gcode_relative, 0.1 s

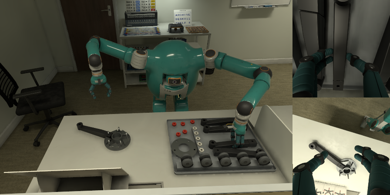R 284 -472 193, 1 0 -100, -35 94 0, 67, tips 0 -43 145, 12 41 147, -12 42 147. L 543 292 34, 1 0 -100, -100 -3 -1, 31, tips 0 20 146, 12 -28 146, -12 -28 147. Base. Camera 1312 -165 872, -83 -2 -56, 0 100 -3

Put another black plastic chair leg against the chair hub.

T2 G91 G1 X0.0 Y0.0 Z0.0 A0.0 B0.0 C0.0 S12.5
T2 M100 (thumb) 0.0 -10.0 -4.9
T2 M100 (index) 0.0 8.0 -3.0
T2 M100 (middle) 0.0 8.0 -3.0
